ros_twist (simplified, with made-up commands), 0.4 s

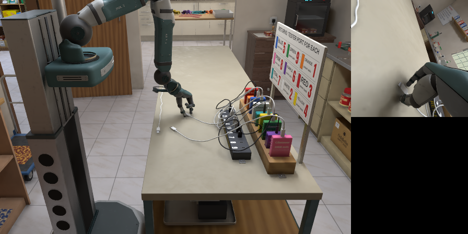R 472 185 18, 21 -21 -96, 70 72 0, 14, tips 15 26 124, 15 68 126, 6 43 74. Base. Camera 464 -1083 639, -4 89 -45, 100 3 -1

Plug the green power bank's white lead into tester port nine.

twist: {linear: {x: 0.000, y: -0.002, z: -0.011}, angular: {x: 0.01, y: 0.00, z: -0.02}}
gripper: {position: 0.012}
thumb: {thumb_x: 0.001, thumb_y: 0.006, thumb_z: 0.000}
index: {index_x: 0.000, index_y: -0.009, index_z: 0.000}
middle: {middle_x: 0.000, middle_y: 0.000, middle_z: 0.000}
cmd_vel: {linear: {x: 0.000, y: 0.000}, angular: {z: 0.000}}
